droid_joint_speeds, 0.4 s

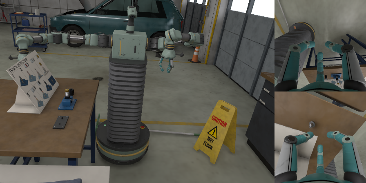R joints 102 88 -99 59 -125 110 -57, 321 -746 85, 5 0 -100, -99 15 -5, 43, tips 0 -30 147, 26 15 147, -26 15 146. L joints 119 54 -98 114 -110 120 46, 417 270 225, 0 1 -100, 89 45 0, 33, tips 0 24 146, 21 -12 147, -22 -13 147. Torso joints 343. Base. Camera 1850 2 711, -90 5 -42, 2 100 8

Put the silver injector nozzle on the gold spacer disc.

[-0.19, -0.20, -0.02, -0.36, 0.35, -0.26, -0.37, 0.69, 0.000, 0.000, 0.000, 0.000, 0.000, 0.000, 0.000, 0.000, 0.000, 0.00, 0.00, 0.00, 0.00, 0.00, 0.00, 0.00, 0.76, 0.000, 0.000, 0.000, 0.000, 0.000, 0.000, 0.000, 0.000, 0.000, 0.000, 0.000, 0.000, 0.000]
